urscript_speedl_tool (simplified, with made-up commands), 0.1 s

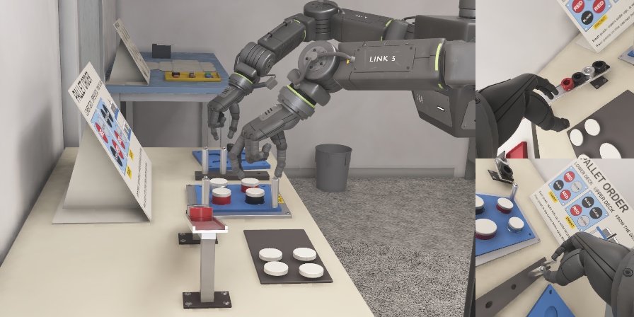R -23 367 1555, 0 100 0, -85 0 -52, 15, tips 13 21 104, 13 59 105, 6 37 62, -8 34 56, -18 32 50. L 46 310 1061, 0 100 0, 99 0 11, 49, tips 12 -8 105, 20 -70 105, 5 -70 105, -8 -34 55, -18 -33 50. Camera 476, 1 26 96, 100 -3 0

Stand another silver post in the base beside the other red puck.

right: speedl(in_tool([0.005, 0.000, 0.001, -0.03, 0.02, -0.01]), a=5)
right: rq_move(208)
right: set_thumb([0.000, 0.000, 0.000])
right: set_index([0.000, 0.000, 0.000])
right: set_middle([0.000, 0.000, 0.000])
right: set_ring([0.000, 0.000, 0.000])
right: set_little([0.000, 0.000, 0.000])
left: speedl(in_tool([-0.003, -0.002, 0.002, 0.00, 0.00, 0.00]), a=5)
left: rq_move(98)
left: set_thumb([0.000, 0.000, 0.000])
left: set_index([0.000, 0.000, 0.000])
left: set_middle([0.000, 0.000, 0.000])
left: set_ring([0.000, 0.000, 0.000])
left: set_little([0.000, 0.000, 0.000])
